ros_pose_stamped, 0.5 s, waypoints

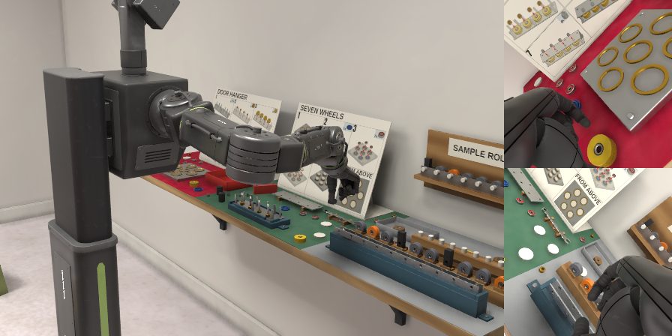R 402 -378 154, 0 -1 -100, 96 29 0, 12, tips 14 22 91, 14 57 92, 5 36 62, -9 34 55, -18 33 50. L 431 665 27, 0 0 -100, -100 9 0, 34, tips 13 -8 105, 13 -72 106, 5 -37 62, -8 -34 55, -18 -33 50. Base. Camera -625 -1411 640, 57 78 -27, 81 -59 1
right_pose: {position: {x: 0.4019, y: -0.3778, z: 0.1545}, orientation: {x: 0.594, y: 0.804, z: -0.002, w: 0.002}}
right_gripper: {position: 0.0120}
right_thumb: {thumb_x: 0.0144, thumb_y: 0.0220, thumb_z: 0.0906}
right_index: {index_x: 0.0143, index_y: 0.0568, index_z: 0.0917}
right_middle: {middle_x: 0.0052, middle_y: 0.0363, middle_z: 0.0622}
right_ring: {ring_x: -0.0087, ring_y: 0.0340, ring_z: 0.0551}
right_little: {little_x: -0.0183, little_y: 0.0327, little_z: 0.0503}
left_pose: {position: {x: 0.4306, y: 0.6648, z: 0.0272}, orientation: {x: 0.673, y: -0.740, z: 0.001, w: 0.001}}
left_gripper: {position: 0.0340}
left_thumb: {thumb_x: 0.0129, thumb_y: -0.0075, thumb_z: 0.1046}
left_index: {index_x: 0.0131, index_y: -0.0715, index_z: 0.1055}
left_middle: {middle_x: 0.0050, middle_y: -0.0367, middle_z: 0.0624}
left_ring: {ring_x: -0.0083, ring_y: -0.0337, ring_z: 0.0552}
left_little: {little_x: -0.0180, little_y: -0.0329, little_z: 0.0502}
base: {forward: 0.0000, left: 0.0000, turn_left: 0.000}

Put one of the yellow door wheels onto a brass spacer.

right_pose: {position: {x: 0.4022, y: -0.3777, z: 0.1544}, orientation: {x: 0.594, y: 0.804, z: -0.002, w: 0.003}}
right_gripper: {position: 0.0125}
right_index: {index_x: 0.0143, index_y: 0.0559, index_z: 0.0916}
right_middle: {middle_x: 0.0052, middle_y: 0.0365, middle_z: 0.0618}
right_ring: {ring_x: -0.0087, ring_y: 0.0340, ring_z: 0.0550}
right_little: {little_x: -0.0181, little_y: 0.0326, little_z: 0.0503}
left_pose: {position: {x: 0.4317, y: 0.6663, z: 0.0130}, orientation: {x: 0.673, y: -0.740, z: 0.001, w: 0.001}}
left_gripper: {position: 0.0231}
left_thumb: {thumb_x: 0.0130, thumb_y: -0.0153, thumb_z: 0.1046}
left_index: {index_x: 0.0132, index_y: -0.0633, index_z: 0.1055}
left_middle: {middle_x: 0.0051, middle_y: -0.0367, middle_z: 0.0628}
left_little: {little_x: -0.0178, little_y: -0.0329, little_z: 0.0503}
base: {forward: 0.0000, left: 0.0001, turn_left: 0.000}
